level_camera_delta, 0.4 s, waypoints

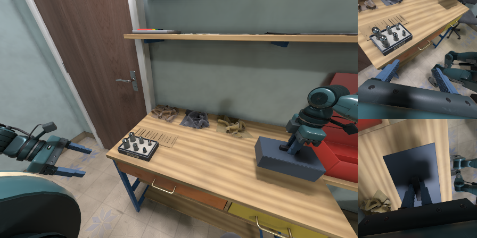R 414 356 324, 1 100 0, -37 0 -93, 15. L -336 379 286, 67 71 23, 32 1 -95, 90. Base. Head 20 34. Camera 1308, 0 56 83, 100 0 0

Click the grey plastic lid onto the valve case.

R346481465500495500485 L500500500 B500500500
